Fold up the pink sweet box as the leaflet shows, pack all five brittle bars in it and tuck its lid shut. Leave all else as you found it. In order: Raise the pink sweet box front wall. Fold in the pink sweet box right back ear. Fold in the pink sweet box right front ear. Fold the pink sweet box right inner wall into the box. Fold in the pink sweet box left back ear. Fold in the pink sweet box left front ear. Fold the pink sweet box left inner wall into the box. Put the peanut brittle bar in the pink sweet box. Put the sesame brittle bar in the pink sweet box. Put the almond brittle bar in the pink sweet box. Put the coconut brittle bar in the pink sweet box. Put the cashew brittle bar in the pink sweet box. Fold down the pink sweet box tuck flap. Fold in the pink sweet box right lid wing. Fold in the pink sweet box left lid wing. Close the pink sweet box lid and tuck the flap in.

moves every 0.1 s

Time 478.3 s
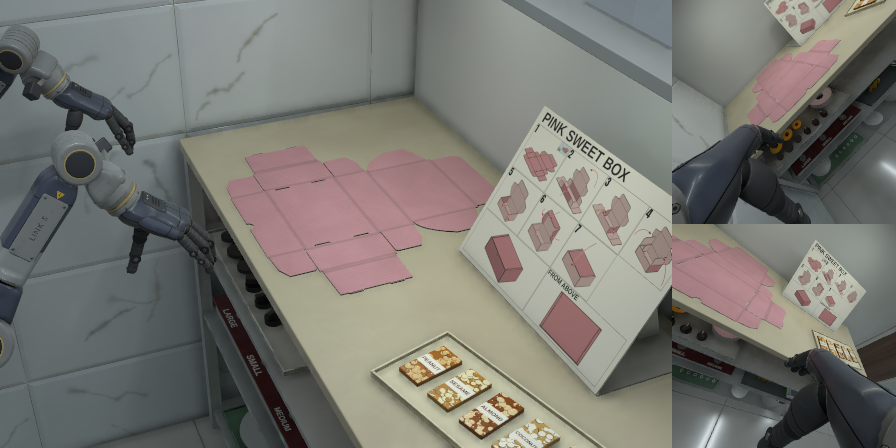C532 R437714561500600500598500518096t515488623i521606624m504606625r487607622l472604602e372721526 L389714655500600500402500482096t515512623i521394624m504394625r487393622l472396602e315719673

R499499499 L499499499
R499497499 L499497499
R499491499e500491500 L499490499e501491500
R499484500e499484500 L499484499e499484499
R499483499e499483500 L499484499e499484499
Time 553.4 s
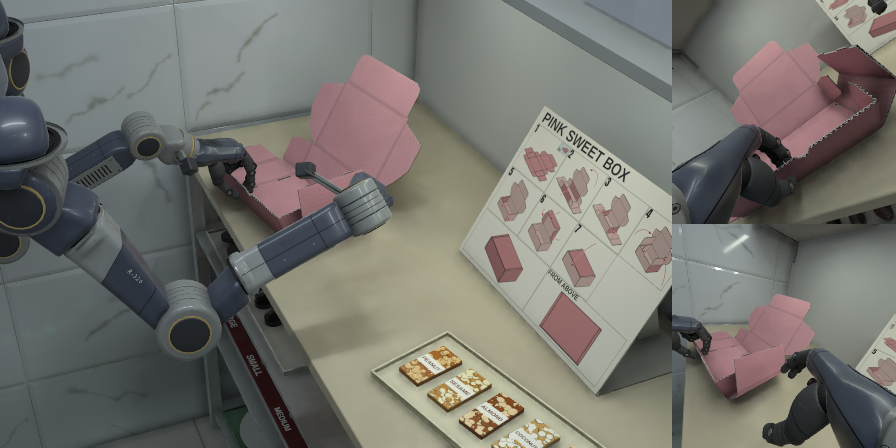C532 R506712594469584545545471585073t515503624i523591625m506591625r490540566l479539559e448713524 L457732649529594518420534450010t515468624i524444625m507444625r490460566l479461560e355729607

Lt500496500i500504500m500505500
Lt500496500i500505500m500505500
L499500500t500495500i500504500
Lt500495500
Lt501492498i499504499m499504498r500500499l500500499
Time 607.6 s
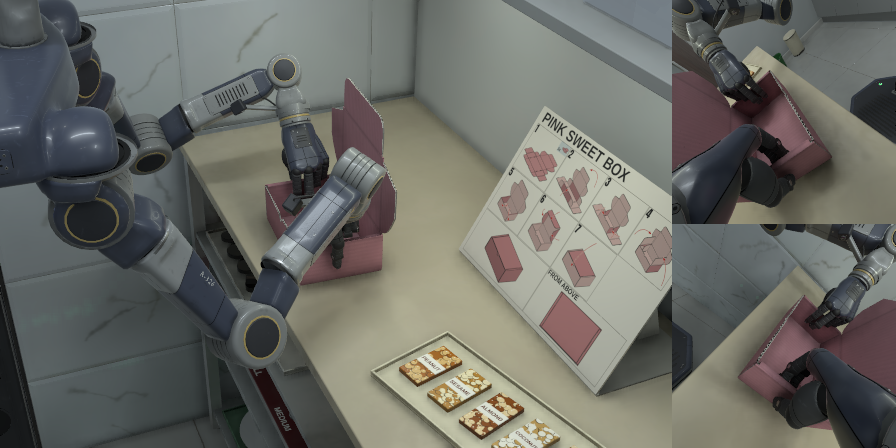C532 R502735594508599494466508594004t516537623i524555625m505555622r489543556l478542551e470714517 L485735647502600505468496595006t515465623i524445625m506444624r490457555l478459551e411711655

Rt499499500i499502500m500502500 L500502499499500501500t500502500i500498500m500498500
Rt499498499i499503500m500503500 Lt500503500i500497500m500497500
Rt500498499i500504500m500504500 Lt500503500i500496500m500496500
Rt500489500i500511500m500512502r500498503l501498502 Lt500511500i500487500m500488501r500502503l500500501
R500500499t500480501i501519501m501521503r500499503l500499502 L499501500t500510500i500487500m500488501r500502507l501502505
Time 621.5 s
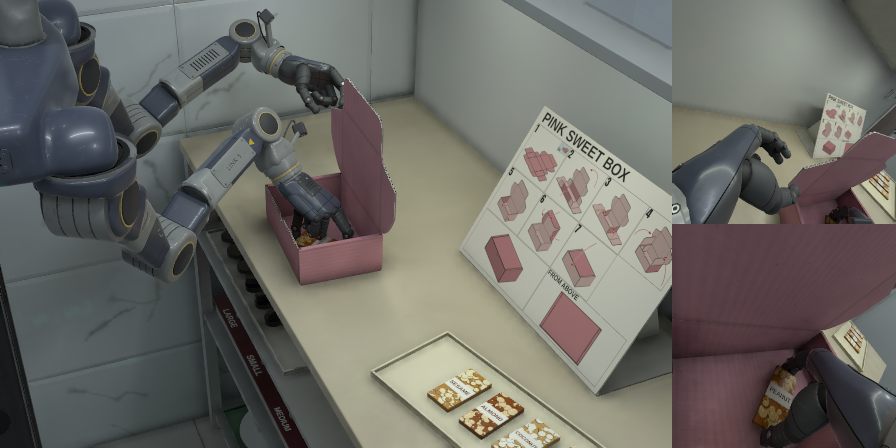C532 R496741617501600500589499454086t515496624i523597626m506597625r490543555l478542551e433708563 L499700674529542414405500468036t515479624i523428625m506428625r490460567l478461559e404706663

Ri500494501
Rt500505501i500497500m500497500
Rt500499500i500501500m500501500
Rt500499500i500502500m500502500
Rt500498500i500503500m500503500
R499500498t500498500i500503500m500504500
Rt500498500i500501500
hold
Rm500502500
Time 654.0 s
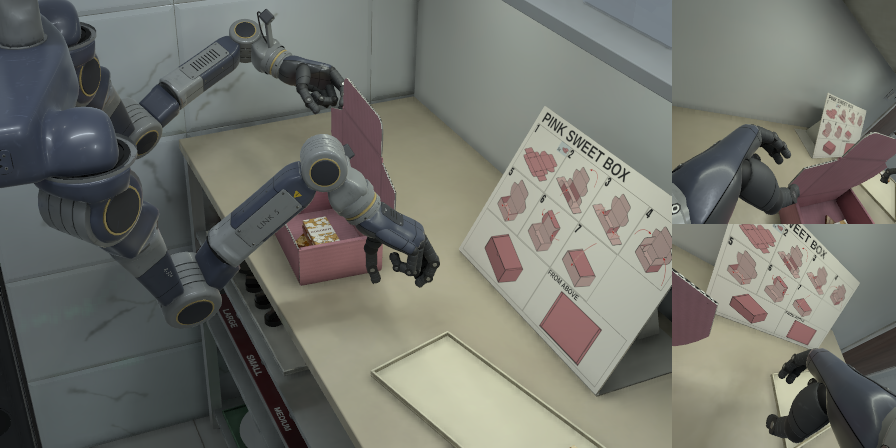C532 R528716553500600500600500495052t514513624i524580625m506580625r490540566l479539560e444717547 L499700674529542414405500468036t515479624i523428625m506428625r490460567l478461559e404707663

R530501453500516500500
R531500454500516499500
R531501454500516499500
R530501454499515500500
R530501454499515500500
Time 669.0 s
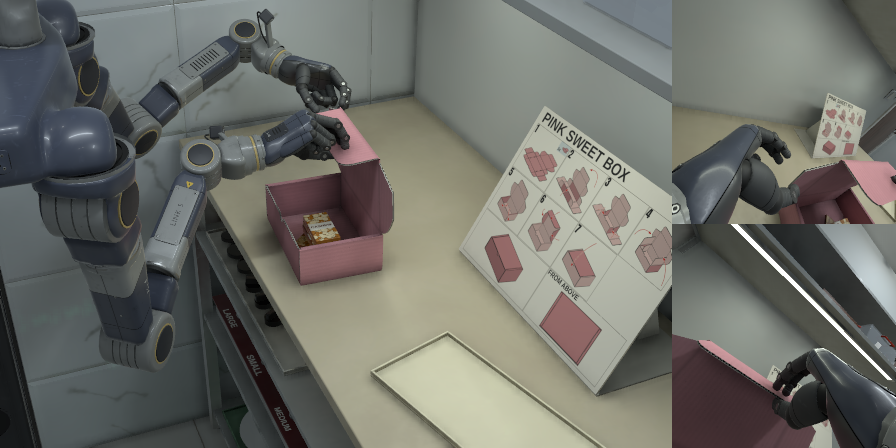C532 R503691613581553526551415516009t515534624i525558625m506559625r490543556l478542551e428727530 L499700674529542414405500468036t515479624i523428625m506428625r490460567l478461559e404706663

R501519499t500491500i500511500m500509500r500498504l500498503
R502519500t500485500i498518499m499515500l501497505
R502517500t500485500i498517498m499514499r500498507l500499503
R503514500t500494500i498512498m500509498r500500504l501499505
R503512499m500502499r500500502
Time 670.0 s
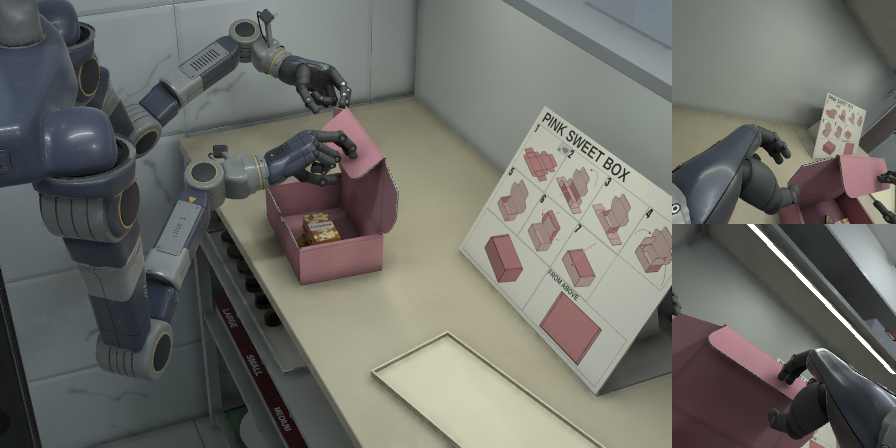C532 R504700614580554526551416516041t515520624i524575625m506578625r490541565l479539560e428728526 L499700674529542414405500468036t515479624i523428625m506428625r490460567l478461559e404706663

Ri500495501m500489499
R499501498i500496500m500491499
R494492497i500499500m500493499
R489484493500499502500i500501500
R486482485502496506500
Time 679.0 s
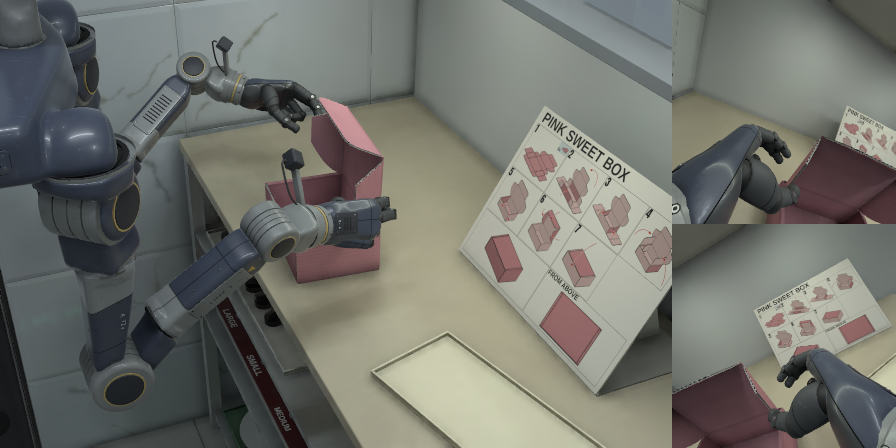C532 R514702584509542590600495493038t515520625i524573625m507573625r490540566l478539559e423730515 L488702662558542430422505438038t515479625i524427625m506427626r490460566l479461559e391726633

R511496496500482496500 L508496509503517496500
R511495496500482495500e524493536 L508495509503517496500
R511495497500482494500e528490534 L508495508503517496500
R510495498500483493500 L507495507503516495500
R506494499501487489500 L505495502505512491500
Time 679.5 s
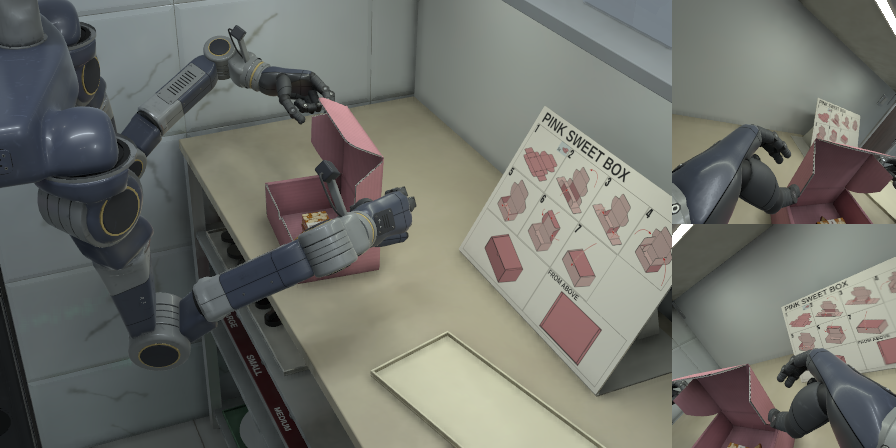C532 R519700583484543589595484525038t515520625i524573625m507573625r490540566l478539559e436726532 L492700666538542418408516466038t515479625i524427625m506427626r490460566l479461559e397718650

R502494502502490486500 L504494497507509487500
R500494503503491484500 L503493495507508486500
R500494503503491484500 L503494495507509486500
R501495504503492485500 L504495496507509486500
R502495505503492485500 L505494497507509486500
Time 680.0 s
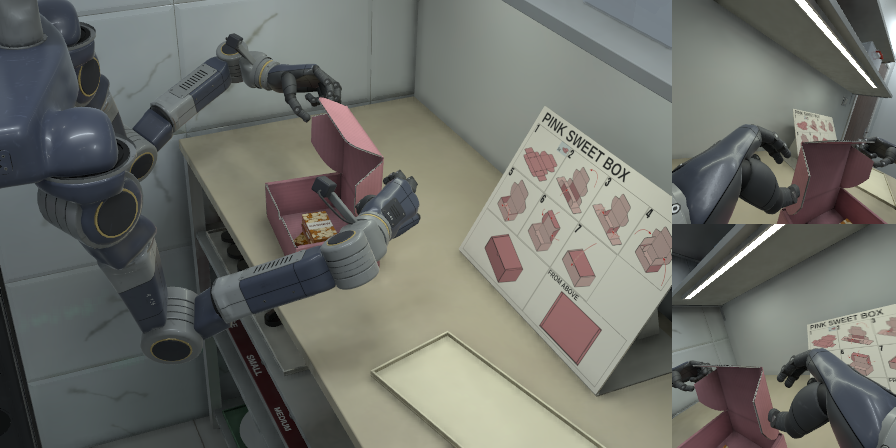C532 R520697586481544588581456539038t515520625i524573625m507573625r490540566l478539559e441724534 L494697665535543417411544485038t515479625i524427625m506427626r490460566l479461559e402715653

R502494505503491484500 L504494496507509486500
R503494504503491484500 L504493496507508486500
R503493504503491485500 L505493496507508486500
R502493504503491485500 L506493496507509486500
R503493504502491485500 L506493496507509486500e514487510
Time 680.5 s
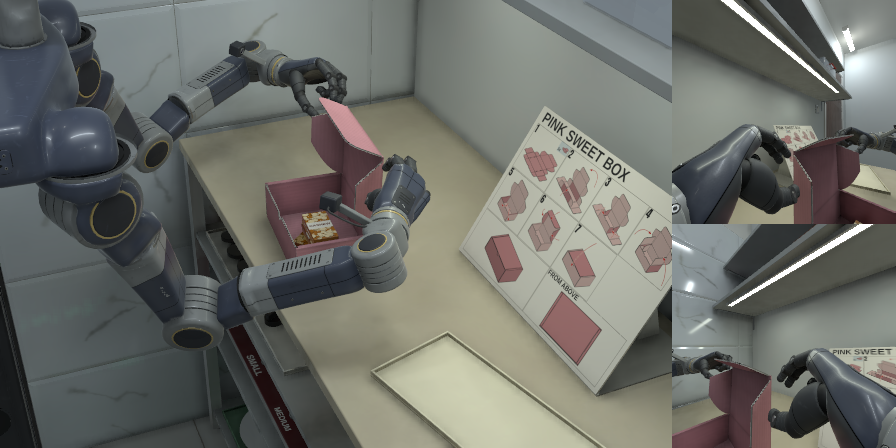C532 R522694589479545587557433548038t515520625i524573625m507573625r490540566l478539559e449721537 L498694663533545417426567506038t515479625i524427625m506427626r490460566l479461559e410711657

R503494504502492486500 L505493496506508487500e513487510
R501496502502496491500 L502495497503505492500
hold
hold
hold
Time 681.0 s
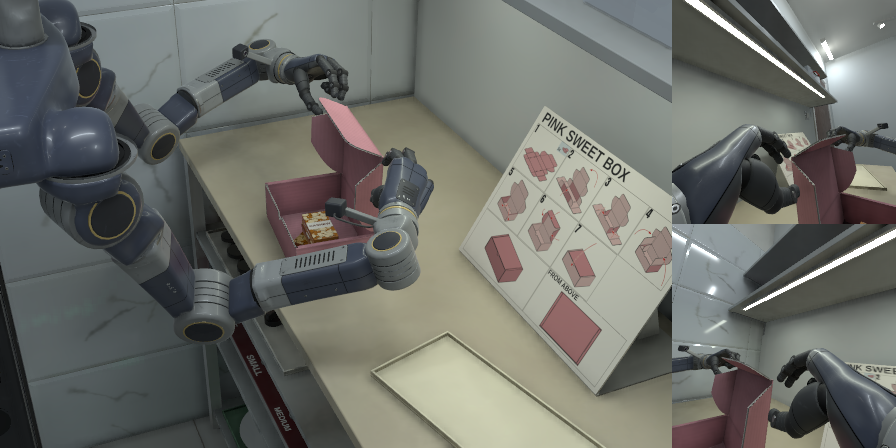C532 R522692590479546587546427550038t515520625i524573625m507573625r490540566l478539559e453719538 L498692663533545417433573514038t515479625i524427625m506427626r490460566l479461559e413707659

R500507500496500500500t500495500i500505500m500505500 L502507498503500501500t500504500i500496500m500495500
R500514503491500500500t500489500i500511500m500511500 L504514498506501502500t500513500i500487500m500487500
R500517503490500499500 L504515498507502503500t500514500i500486500m500486500
R500517503490500499500 L503515498507502503500
R499517503490500499500 L503515497506501502500
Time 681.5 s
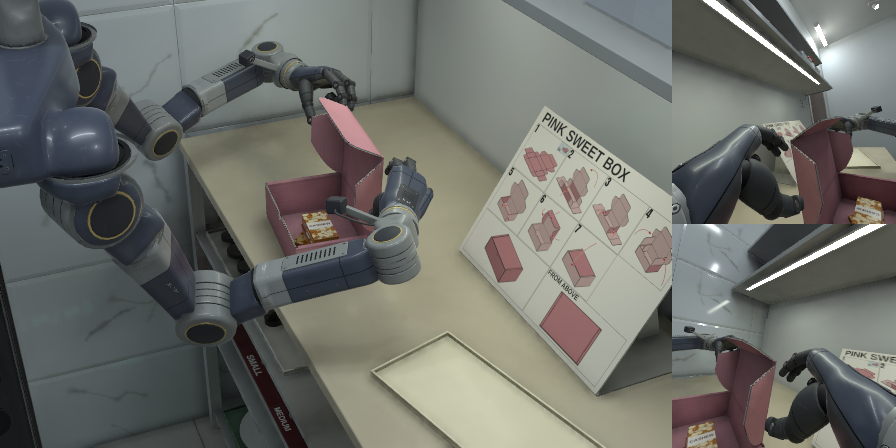C532 R523701592480559578546435561059t515510625i524584625m507584625r490540566l478539559e453719538 L500700663529555421431569523066t515493625i524412626m506413626r490460566l479461559e414706660

R499516503490500499500 L503516497506501502500
R499517502490500499500 L503516498507502502500
R499517504491500499500 L504516496506502502500
R496518515494500499500 L506516485504501501500
R492517525 L508517474
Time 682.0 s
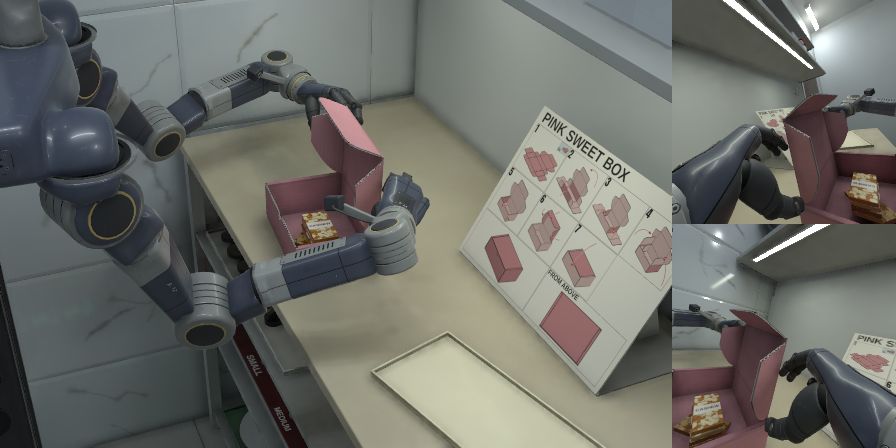C532 R522711597481570568545444570059t515510625i524584625m507584625r490540566l478539559e452719537 L503710658525563426430564531067t515494625i524412626m506412626r490460566l479461559e416706659

R490512525e490501507 L507512472
R492509520 L505508476
R496514512 L503513486
R498520503500500499500 L501520495
R497513498503500493500 L500515498t501500500
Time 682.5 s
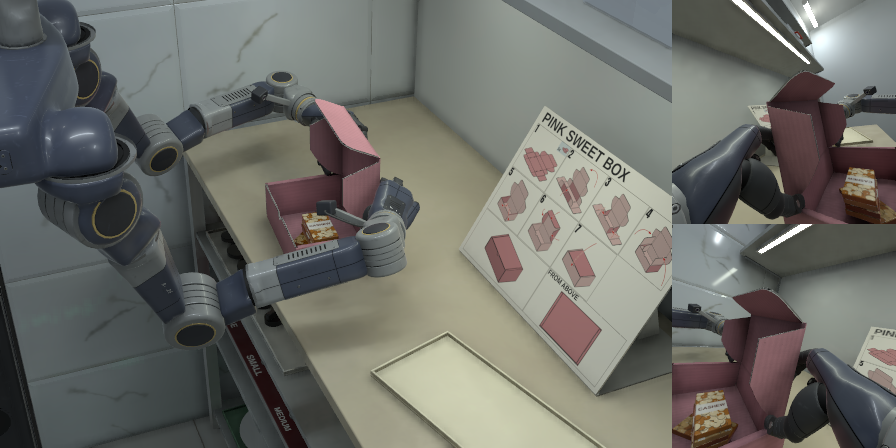C532 R519718604482570569543443570056t518513624i524584625m507584625r490540566l478539559e448721538 L505717651526563426430564530063t517490625i524412626m506412626r490460566l479461559e415711654

R495506498505499486500
R493503499506498483500t497495500 Lt497506500
R493503500507498482500t495494500 Lt496508500
R493503500507498482500t495492500 Lt495509500
R492502499507497482500t493491500 L500504498t494510499
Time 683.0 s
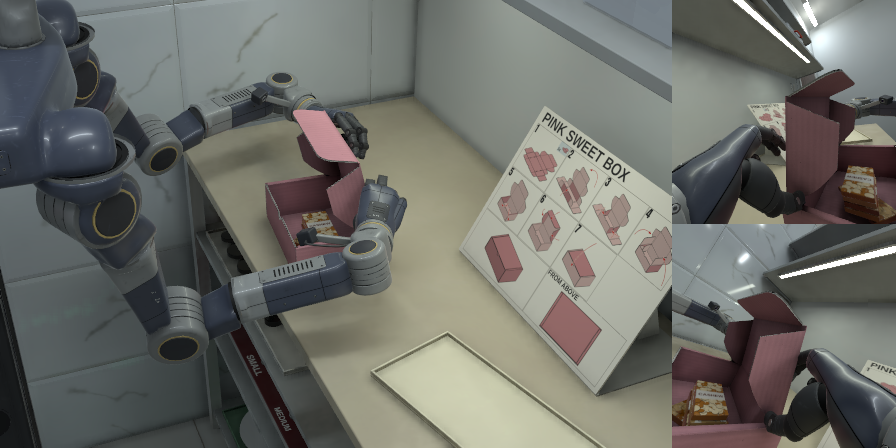C532 R517717603501565576521425563054t519515624i523584625m507584625r490540566l478539559e442724534 L505718651525563426430564531062t518489625i524412626m506412626r490460566l479461559e415710654

R492502499507497481500t493490500 Lt494511499
R492503499507497481500t492489500i501500501 Lt493512499
R493504499507497481500t492488500 Lt493513499
R493505498506496481500t492487499 Lt492514499
R493506498506496481500t492486499 Lt492515498
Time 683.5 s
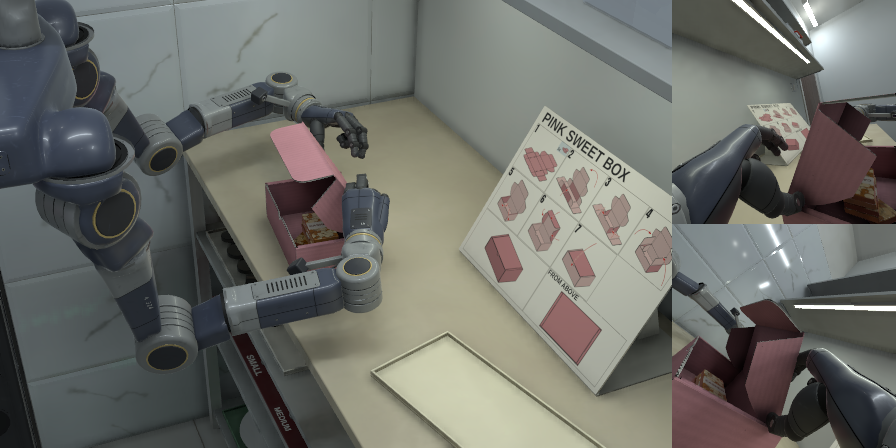C532 R513717602516553583491417555054t515515624i523584626m507584625r490540566l478539559e439726531 L505717651525563426430564531063t517490625i524412626m506412626r490460566l479461559e415710654

R494506499506497482500t493484499 L500504499t492516498e497500502
R497505499503498489500t494483499i501501499 L500495499t491516498
R499505500501499495500t495482499 L498487499t491516498
Rt496481499i502501499 L488488498
Rt499481499 L477494495500500498500t499503499
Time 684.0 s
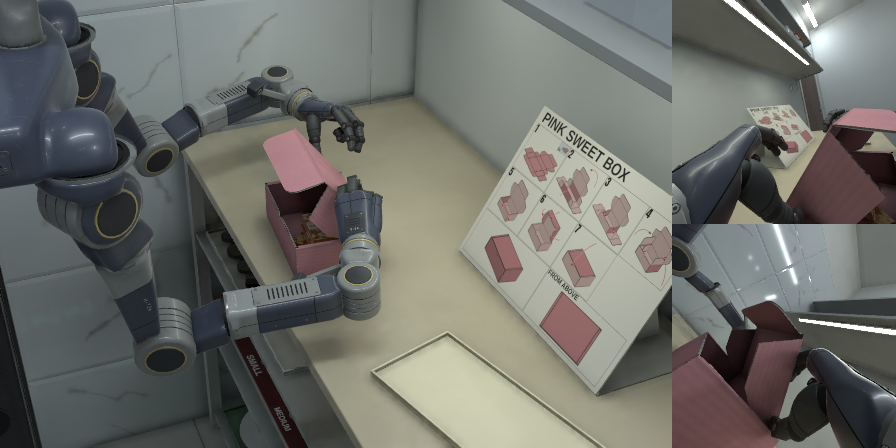C532 R512716602521547586478417551056t510513624i524584625m507584625r490540566l478539559e438726530 L502714650525563426430564531079t509506623i524412626m506412626r490460566l479461559e413711654

Rt500481499 L473497493501500497500t505492501
Rt502481498 L475500493t506490502
Rt504493500i499498500m500498500 L484511495t505492501
Rt505502501i499496501m500496500r500500498l501501499 L495520497
Rt505504501r500500497l501501498 L500515499
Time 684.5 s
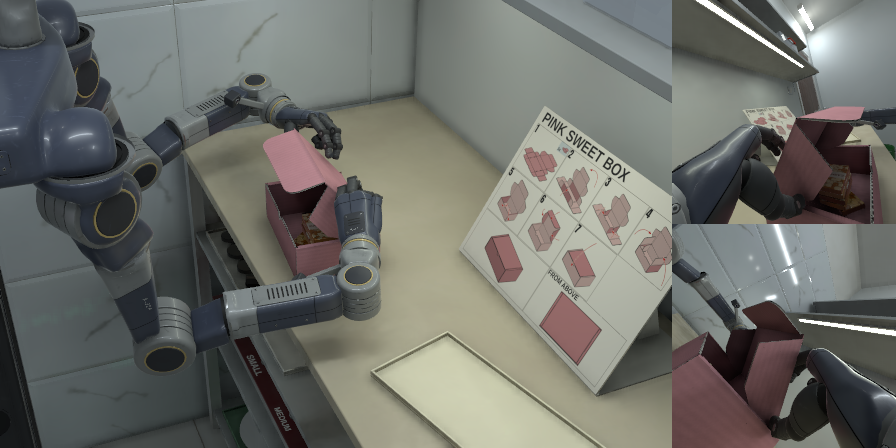C532 R512717602521547586478417551052t510514624i523582625m507581625r490541565l479539559e438726530 L493717649527563427431566531063t518490624i524412626m506412626r490460566l479461559e406717649

Rt505502500i500496500l501500497 L501510497500501500500
Rt505503500i500494500m500496500r500500497l500500498 Lt496506501
Rt505504500i500493500m500495500l500500498 Lt494508501
R499501501i500494500r500500498 Lt493510501
R498491500t504500500i500499500m500501500r501500500l501500500 Lt492511500
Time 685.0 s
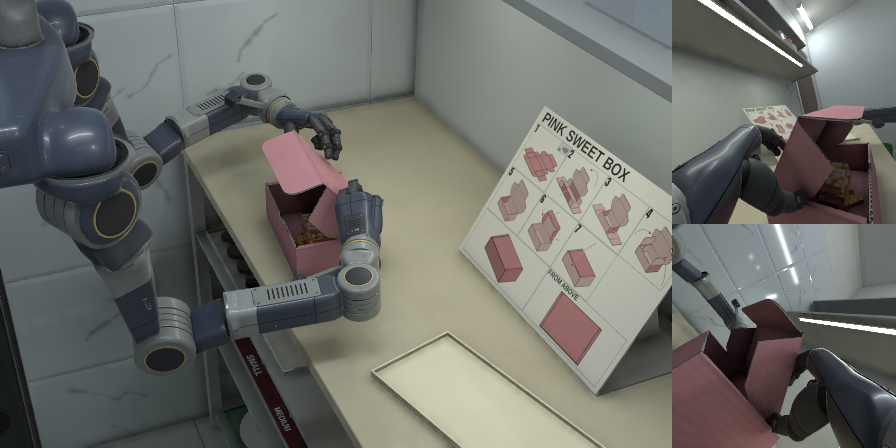C532 R513717602521548585478417552044t512516624i523576626m506576625r490540561l479539555e438726530 L493718649527563427431565532061t519488625i524412626m506412626r490460566l479461559e406717650

R498480499500500501500t504494500i501506500m500507500r500500502l500500502 Lt491512499
R497474497497505505500t502492500i501511500m500511500r500500504 Lt490514498
R496474495494510509500t501494500i501511500r500500504 Lt489515498
R495476493494513511500i500506500r500500502l500500502 Lt488516498
R496477492494513511500i500502500r500500501 Lt487517498i500502500
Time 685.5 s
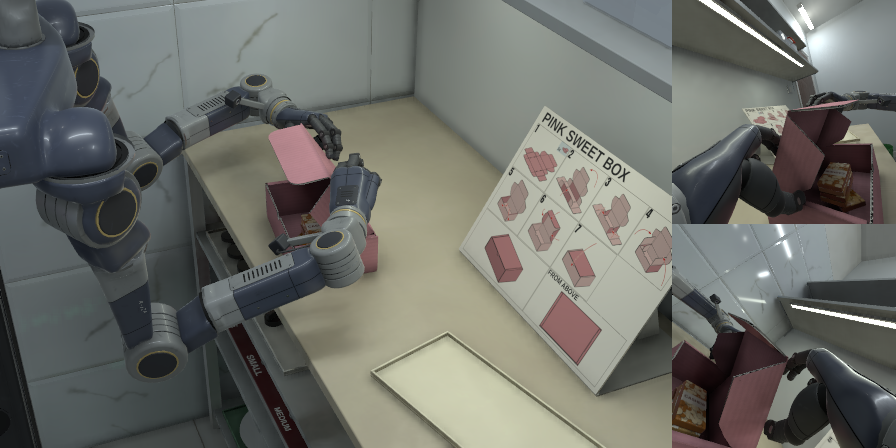C532 R511705599526558577498420560066t515506624i524588626m507587625r490540565l478539558e435727528 L493717649527563427431565531063t519489625i523411625m506412626r490460566l479461559e406717649

R497478492494513511500 Lt487518497
R497479493494513512500l501500501 Lt486518497i501502500
R494480496493513512500e498498508 Lt486519497i501502500
R491481499493513511500e499497511 L501508496t486519497
R489484501493513511500e500497512 Lt485519496
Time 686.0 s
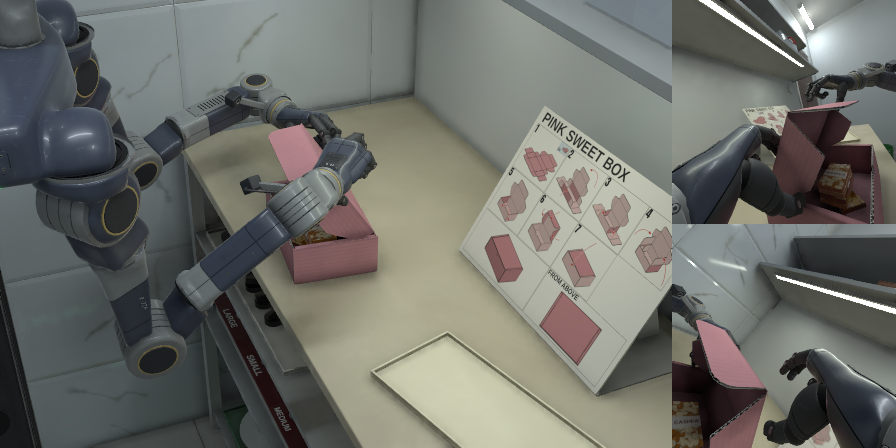C532 R508695597529573562530432566066t515506624i524588626m507587625r490540566l479539559e433727530 L493717649527563427431565531064t518491625i523412625m506412626r490460566l479461559e406717649

R487485502493513511500
R487485502493513511500 Lt485519496
R487486502493513512500 Lt494507500i500503501m500502500
R487488503493513512500 Lt497498500i500505500m500505499r500500498l500500498
R488490506493514511500 Lt498491500i500508500m500507499r500500497
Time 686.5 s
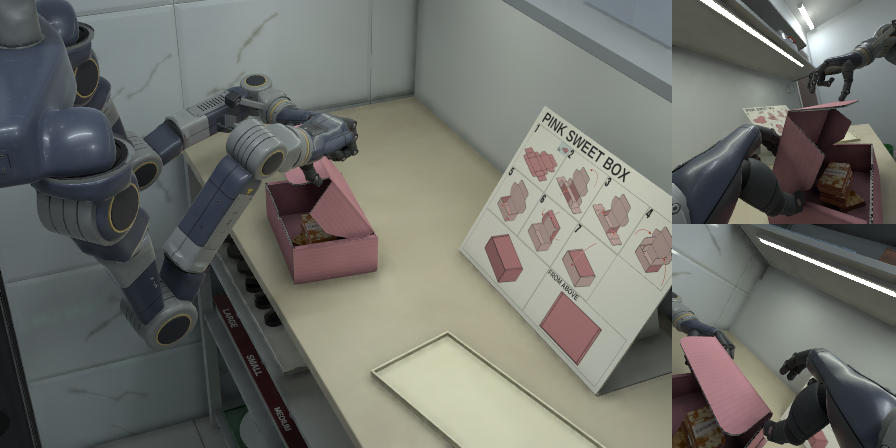C532 R500688598525586545560450563066t515506624i524588626m507587625r490540566l479539559e435722541 L493718649527563427431565531059t519487624i524411625m506416625r490460565l479461558e406717649

R489494513493514511500 Lt497494500l501500497
R490499521493513512500 Lt497496500i500511500m500506500r500500497
R489502524492513512500 Lt497500500r500500497l501499498
R489503524492513511500 Lt497502500i500508500m500502500l500500498
R489502524493513510500 Lt498504500r500499498l500500498
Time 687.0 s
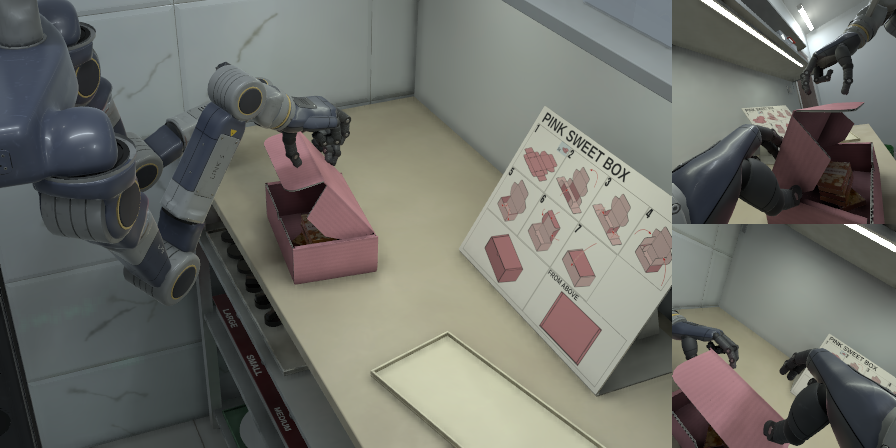C532 R494688610514595527583474550066t515506624i524588626m507587625r490540566l479539559e435713556 L494719648527562427431566531048t517482624i524415625m506422625r491460561l479460555e406717649

R489502524493513511500 Lt498505500i499506500m500499500l500499499
R488503524493512511500e494477525 Lt498506500i499505500r499499500l500499501
R489503522494511510500 Lm500499500r499500502l500500502
R493501513496507506500 Lm500499500
R497500503 Lt498506501r500500502l500501502
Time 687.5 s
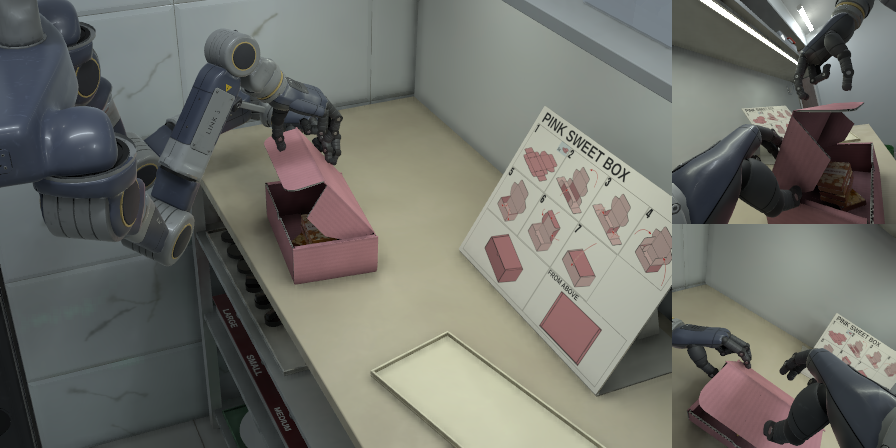C532 R489690620502599516593493535066t515506624i524588626m507587625r490540566l479539559e432703567 L494719648527562427432566531050t517482624i524415625m506420625r490459562l479460556e406717648

Lt498507501r500500502
hold
R500500499500500500500 L499499499500500500500l501500501
Lr500500501
Li500504500
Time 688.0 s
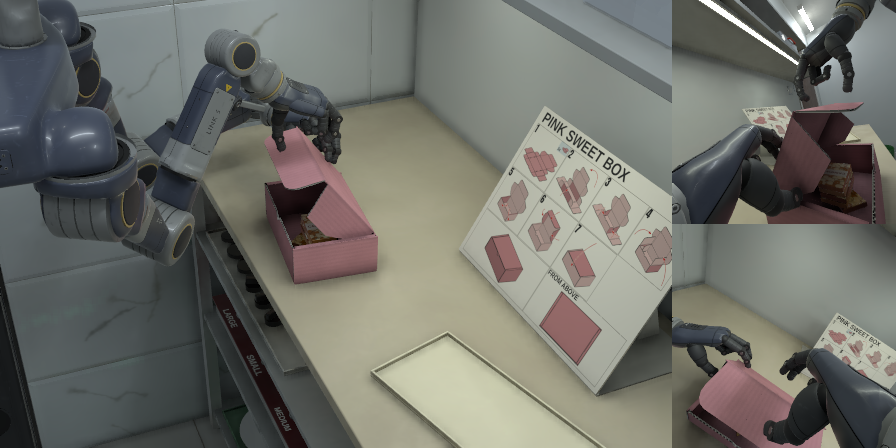C532 R489690620502599516593493535066t515506624i524588626m507587625r490540566l479539559e432703567 L494718648527562427431566531051t517484624i524416625m506420625r490459564l479461558e406717649

hold
L499499499
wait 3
R499500500t500502500m500499500
R498506508500501500500t500506500i500496500m500495500 Lt498505500i500502500m500498501
R497513515500503500500t500506500 Lt498508500i500498500m500494501r500500501l500500501
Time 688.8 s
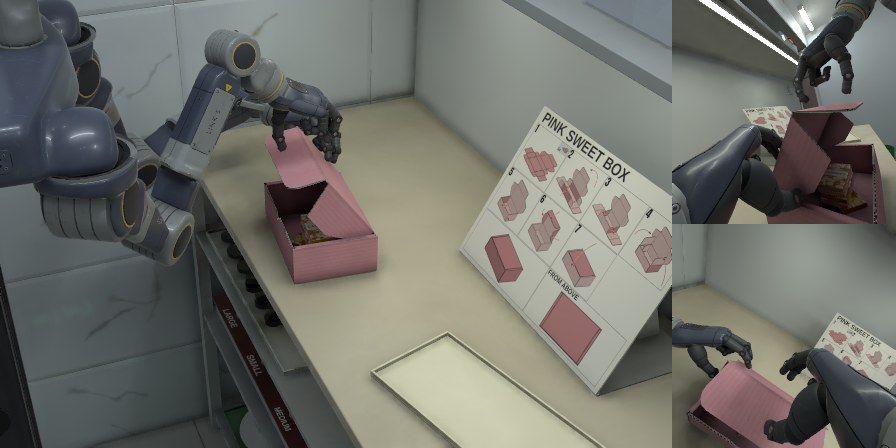C532 R489691622502599516594493535063t515508624i524587626m506585625r490540566l479539559e432703567 L494718648527562427431566531052t517485625i523417625m506420625r490459564l479461558e406717649

R497517511t500506500i500496500m500495500 Lt498511500i500494500m500490500r500500502l500500502
R499518503i500496500m500497500 Lt498512500i500493500m500491500
R501518499i500496500 Lt498514500
R504518499t501507500m500497500 Lt498516499m500498500
R508518501499500504500t501516498i499493499m500492498r500500497l500500498 Lt498518499
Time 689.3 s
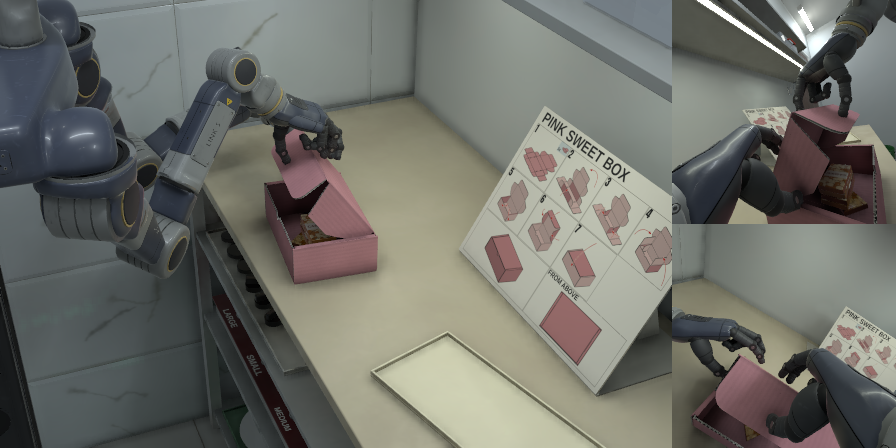C532 R489700625502599515594493533050t515515624i524580626m506580625r490540566l479539559e431707564 L494717648528562427432566531064t516487625i523409625m506409626r490459566l479461560e406717649

R509517502498500505500t500499500i500499500m499500500r499500500l500500501 Lt498519498
R502516500501500498500m500502501r500500501l500500501 Lt498521498
R492517497504500489500t499496500 Lt497522497
R488517495506500484500r500500503 Lt497523497
R488516495506500483500t499502501 Lt496524496
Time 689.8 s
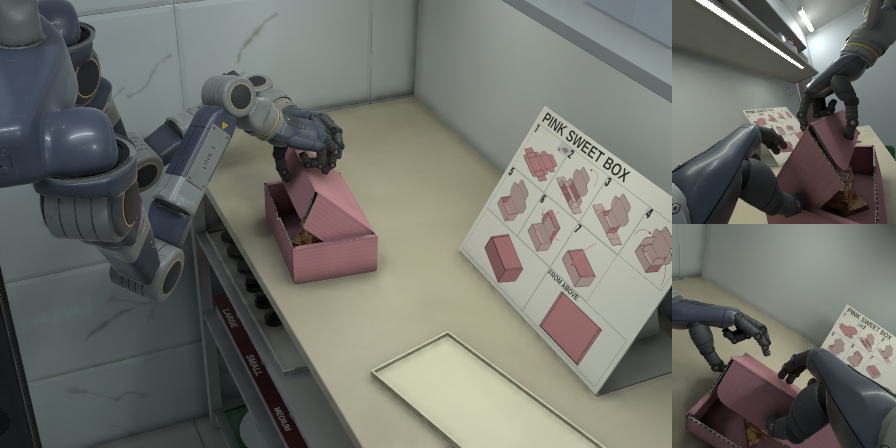C532 R489709625511598519593483532053t515511624i524579626m506580626r490540566l479539560e428715555 L494717648528562427432567530067t517491625i523409625m506409626r490459566l479461560e406717649

R489516496506500484500 L499501499t496525496
R490515496506500485500 L499497500t496525495
R492514497505500487500t499504500 L498492503t495524495
R494513498504500489500 L497487506
R495511497503500491500t500505500 L497483509t501491502
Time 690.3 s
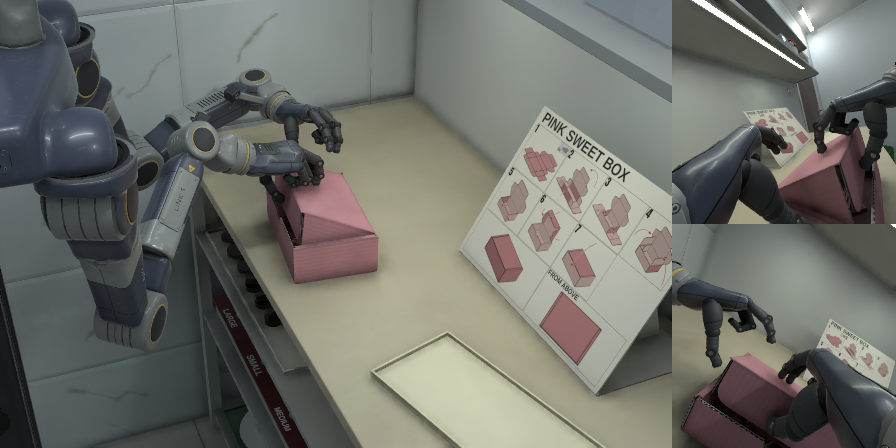C532 R485716624535590527585457530053t515511625i524579626m506580626r490540567l479539560e425725538 L493713650527562427431566531092t512516620i523409625m506409626r490459566l479461560e406716650

R495510497503500492500r500500499 L497484509t503483504
R497506498t500506499 L498490505t503485503
R499502498 Lt501492501
hold
Rt499506499r500499499
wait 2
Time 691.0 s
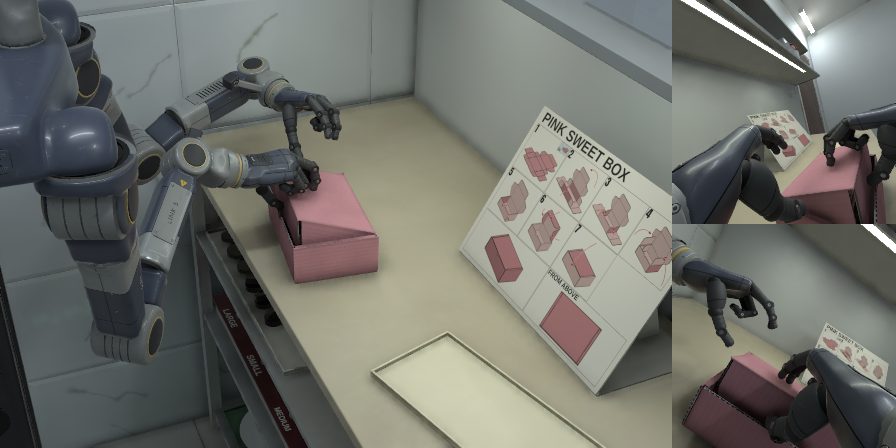C532 R484719623541586529582451529052t515513624i524579626m507580626r490541566l479539560e424726533 L492709653527562427432566531074t515498624i523409625m506409626r490459566l479461560e407715652

Rt500507500
L499499498
hold
hold
R499498497496502505500t499504500i500503500m500503500
R498496495492504510500t499503500
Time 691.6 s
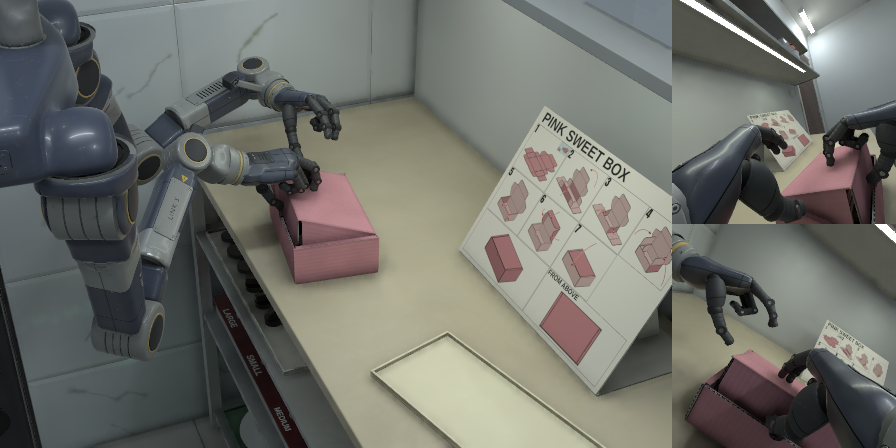C532 R484718623537590525585457529053t515514625i524582626m507583626r490540566l479539560e424726535 L492709652527562427432566531074t515498624i523409625m506409626r490459566l479461560e407715652

R498495496491503513500i500503500
R498497497492502514500t499502499
R498499497493501516500t500497500 L500499498
R497500497494501516500t501496500m499496499e500486525
R497501498494500516500t501496500m499495499
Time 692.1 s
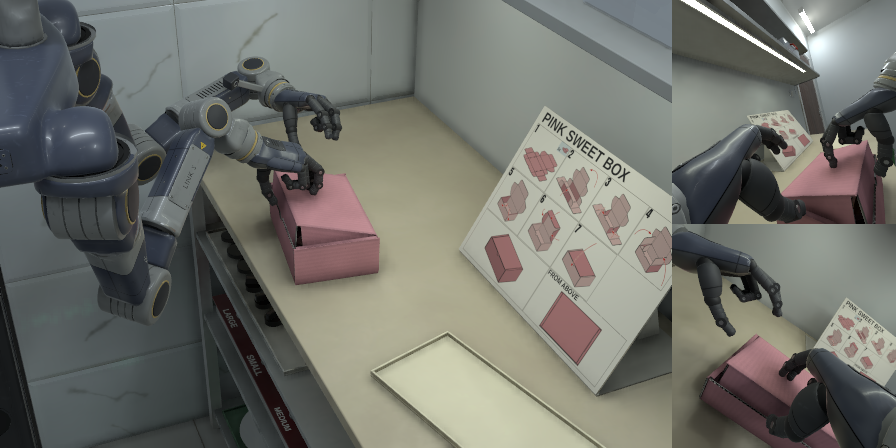C532 R482718621511599511594486531057t515513624i524584626m507586625r490540566l479539560e425719549 L493709652527562427431566531074t515498624i523409625m506409626r490459566l479461560e407715652

R497503499494500517500i500499500
R499504499495500517500m499495500
R499504499496500516500m500495500
R499505499496500514500m500495500
R500506499496500512500
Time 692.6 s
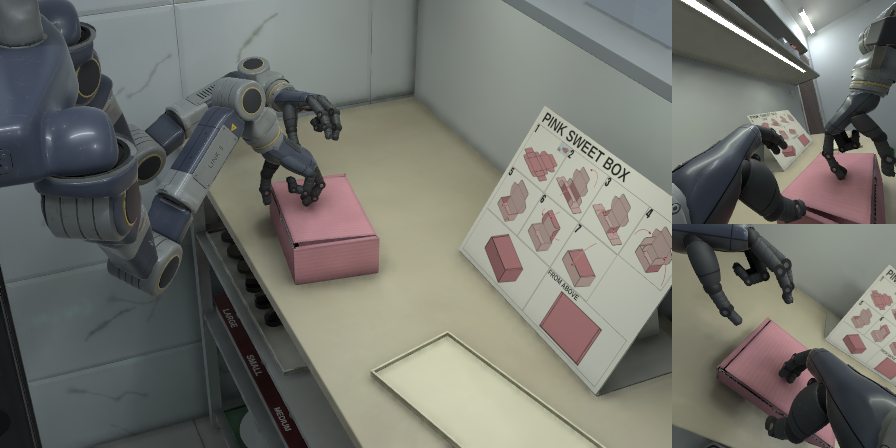C532 R481720621482598502594516531055t515511624i524583626m506580625r490540566l479539560e428712559 L493709652527562427432566531074t515498624i523409625m506409626r490459566l479461560e407715652

R500505499498500507500m500498500
Rm500502500
Rm500503500
hold
R499497498t500496500i499503499m500505500 L499499499t500502500i500498500m500498500
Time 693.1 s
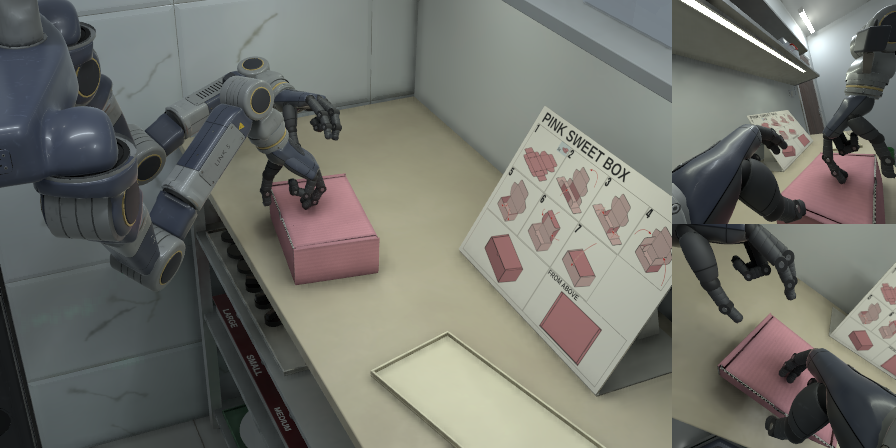C532 R481721621478598501593521531056t515511624i524583626m506582625r490540566l479539560e429710561 L492709652527562427432566531074t515498624i523409625m506409626r490459566l479461560e407715652

R500483495t500489500i499511499m500513500 L497498500
R501467490500500500500i500511500m500511501 L495495502
R501463479i500506500m500506500 L489489506
R501468468 L484484510
R501471463i500499500e499494506 L482481512
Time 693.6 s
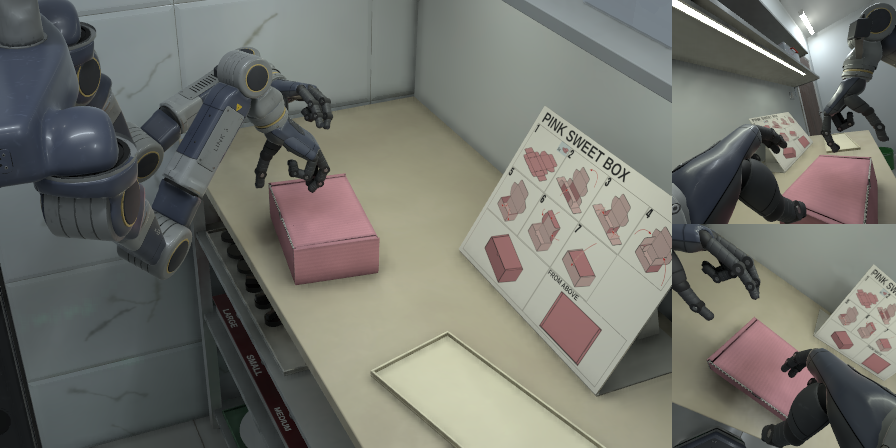C532 R481705611478598501593520531078t515500624i523593625m506593625r490540566l479539560e431707564 L487704656527562427431566531078t515500624i523407625m506407626r490459566l479461560e405714653

R501471463e490487513 L482481512
R501471464e481479520 L481482512
R501474466e478473522 L482483512
R500484478e486481514 L489489507
Re495493505
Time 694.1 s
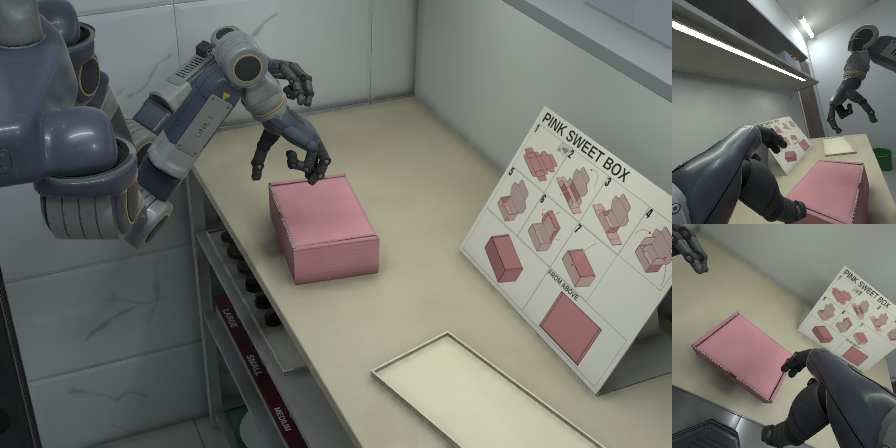C532 R482694596478598501593521531078t515500624i523593625m506593625r490540566l479539560e423697572 L479697662527562427432566531078t515500624i523407625m506407626r490459566l479461560e403712657

hold
hold
hold
hold
hold
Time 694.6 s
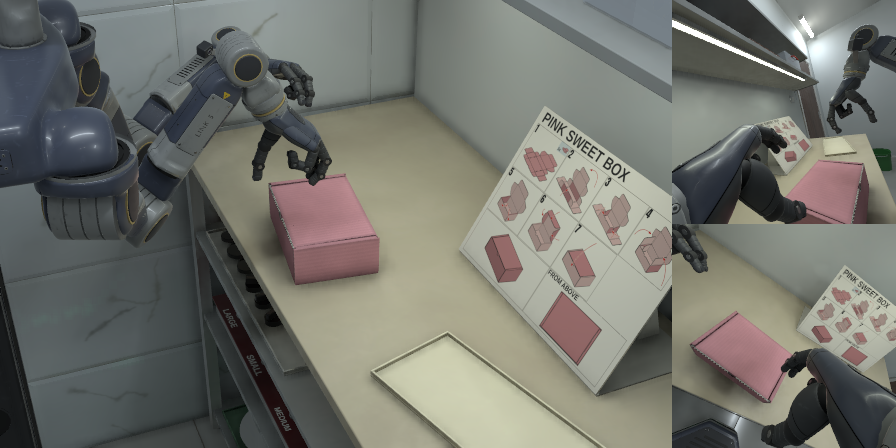C532 R482694596478598500593521531078t515500624i523593625m506593625r490540566l479539560e423697572 L480697662527562427432566531078t515500624i523407625m506407626r490459566l479461560e403712657

hold
hold
hold
hold
hold
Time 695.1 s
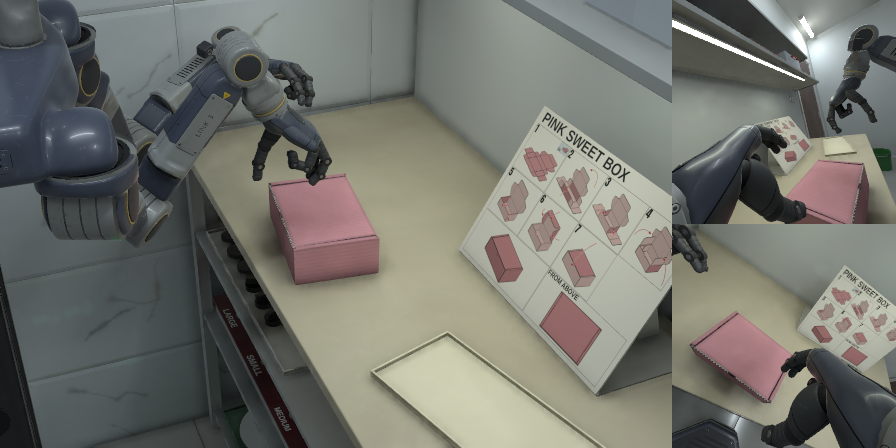C532 R482694596478598500593521531078t515500624i523593625m506593625r490540566l479539560e423697572 L480697662527562427432566531078t515500624i523407625m506407626r490459566l479461560e403712657

hold
hold
hold
hold
hold
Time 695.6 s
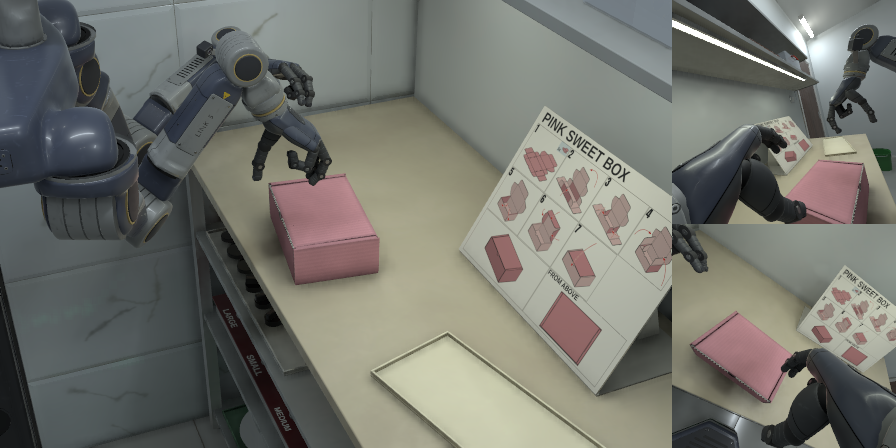C532 R482694596478598500593521531078t515500624i523593625m506593625r490540566l479539560e423697572 L480697662527562427432566531078t515500624i523407625m506407626r490459566l479461560e403712657

done
